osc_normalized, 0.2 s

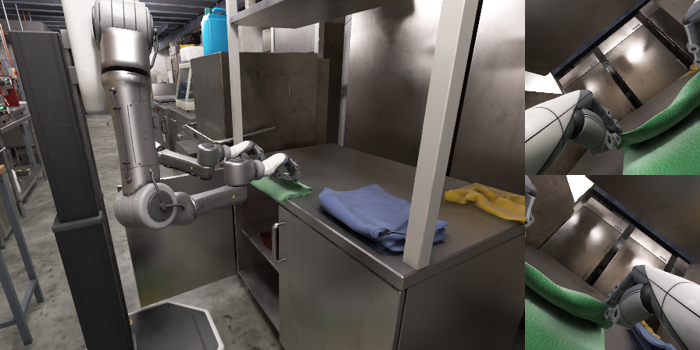R 554 -140 934, 73 4 -68, 68 5 73, 0, tips 17 41 135, 25 57 136, 10 57 138, -11 51 132. L 544 86 931, 73 -1 -68, -68 1 -73, 0, tips 17 -40 135, 25 -55 136, 9 -56 137, -11 -51 132. Base. Camera 19 -988 1280, 42 85 -32, 89 -45 -2

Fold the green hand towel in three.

[-0.078, 0.000, -0.089, 0.012, -0.104, -0.019, 1.00, 0.000, 0.000, 0.000, 0.000, 0.000, 0.000, 0.000, 0.000, 0.000, 0.000, 0.000, 0.000, -0.080, 0.000, -0.088, 0.003, -0.109, 0.018, 1.00, 0.000, 0.000, 0.000, 0.000, 0.000, 0.000, 0.000, 0.000, 0.000, 0.000, 0.000, 0.000, 0.000, 0.000, 0.000]
